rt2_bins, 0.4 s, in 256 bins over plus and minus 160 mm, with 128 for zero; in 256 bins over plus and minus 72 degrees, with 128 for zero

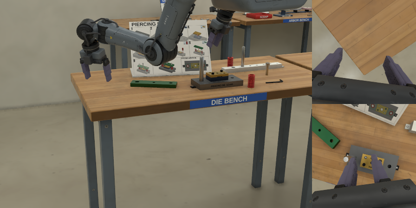R 485 -245 201, 42 6 -91, 13 -99 0, 34. L 559 317 117, 11 -22 -97, -88 -48 1, 94. Base. Camera -956 1050 566, 78 -53 -32, -56 -83 -1

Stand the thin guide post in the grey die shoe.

0 147 55 137 128 128 108 162 128 128 128 128 128 128 0 128 128 128
